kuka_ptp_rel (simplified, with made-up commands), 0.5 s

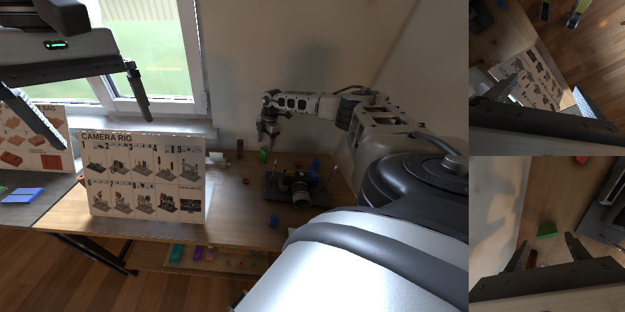R joints 76 68 -88 63 -89 77 99, 455 -533 106, 0 0 -100, -97 25 0, 69. L joints 118 5 -87 76 -63 102 -105, 401 -40 410, 0 0 -100, 0 100 0, 110. Torso joints 416. Base. Head -40 41. Camera 104 -54 537, 58 -48 -66, -64 -76 0

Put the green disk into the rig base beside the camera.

R: PTP_REL {A1 -3.37, A2 -1.53, A3 -0.39, A4 -1.89, A5 0.55, A6 -3.71, A7 -0.46}
